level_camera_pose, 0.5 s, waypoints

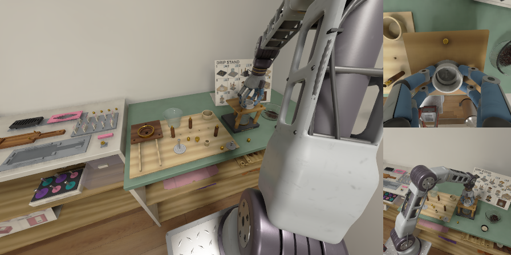R 298 360 588, 0 100 1, 95 0 31, 42, tips 19 -28 146, 18 29 146, -18 29 146, -18 -29 146. Head -18 43. Camera 1313, 0 68 74, 100 0 0
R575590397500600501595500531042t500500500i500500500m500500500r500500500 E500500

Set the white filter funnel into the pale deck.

R575589397500600501595500531064t500488500i500512500m500512500r500488500 E499500
